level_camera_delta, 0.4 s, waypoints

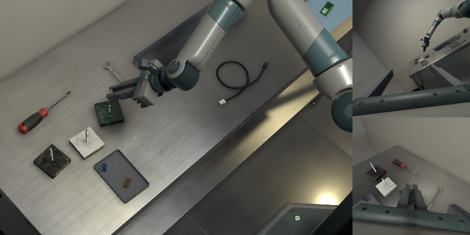R -14 1429 940, -70 70 17, 24 0 97, 15. L 430 1255 212, -70 8 71, 68 39 63, 128. Camera 1551, 10 85 52, 99 -12 0

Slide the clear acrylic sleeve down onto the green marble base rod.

R501518500500500500485 L500500500500500500500
